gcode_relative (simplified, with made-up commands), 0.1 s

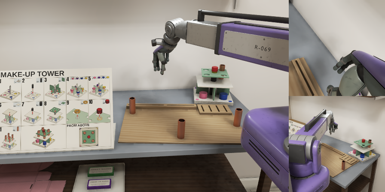R 700 301 198, 0 -1 -100, 97 23 0, 40, tips 15 20 122, 23 75 123, 7 75 123, -9 32 79, -18 32 70. Base. Camera -376 524 538, 91 -13 -39, -14 -99 -1

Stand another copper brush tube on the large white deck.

G91 G1 X-8.2 Y25.5 Z-7.8 A0.0 B0.0 C2.5 S40.5
